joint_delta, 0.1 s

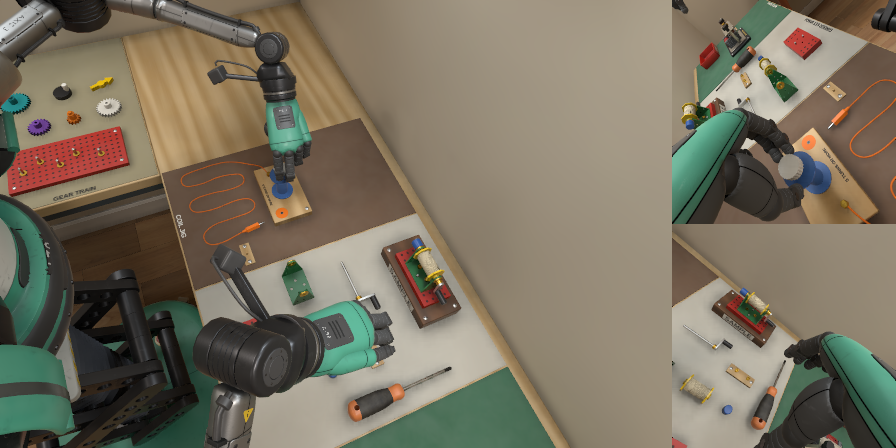R joints 42 73 -12 136 68 -93 47, 422 -262 229, 0 0 -100, 100 0 0, 96, tips 15 -12 123, 21 106 124, 4 106 125, -13 107 122, -28 104 102. L joints 103 45 -103 85 129 -66 -71, 506 125 99, -1 1 -100, 19 98 1, 32, tips 15 -23 124, 23 -70 126, 6 -70 125, -10 -39 64, -21 -39 58. Torso joints 238. Base. Camera 331 -373 785, 27 42 -87, 89 -45 6

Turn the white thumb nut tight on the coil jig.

R500500501500501500500500 L575574416645390695831499t500500501i500500500m500500500r500499501l500500500 B500500500
